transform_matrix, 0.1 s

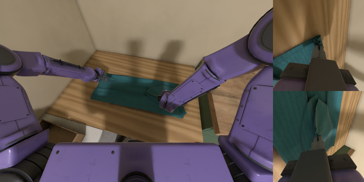R 421 -183 57, 59 -15 -80, 80 -5 60, 4. L 633 266 37, 65 -17 -74, 57 -54 62, 4. Base. Head 0 58. Camera 119 0 608, 53 0 -85, 0 -100 0
right matrix: 0.127 0.800 0.587 0.421 0.987 -0.046 -0.151 -0.183 -0.094 0.599 -0.796 0.057; gripper: 0.004
left matrix: 0.504 0.572 0.647 0.633 0.826 -0.538 -0.168 0.266 0.252 0.619 -0.744 0.037; gripper: 0.004
base: 0.000 0.000 0.000
head: 0.001 1.011

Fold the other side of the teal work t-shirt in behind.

right matrix: 0.127 0.800 0.586 0.420 0.987 -0.046 -0.152 -0.182 -0.094 0.598 -0.796 0.056; gripper: 0.006
left matrix: 0.497 0.577 0.648 0.630 0.831 -0.533 -0.162 0.266 0.251 0.619 -0.744 0.036; gripper: 0.006
